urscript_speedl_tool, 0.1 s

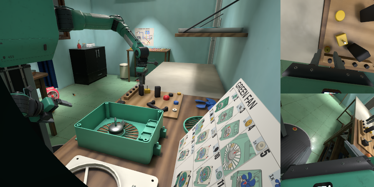R -388 361 663, 26 57 78, 77 -61 18, 110. L 12 334 1017, 0 100 0, -33 0 -94, 40. Base. Camera 1153, 0 37 93, 100 1 0

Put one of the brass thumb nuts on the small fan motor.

speedl(in_tool([0.000, 0.000, 0.000, 0.00, 0.00, 0.00]), a=5) # right
rq_move(0) # right
speedl(in_tool([-0.003, 0.002, 0.042, -0.01, -0.01, 0.04]), a=5) # left
rq_move(162) # left
set_base([0.000, 0.000, 0.00])
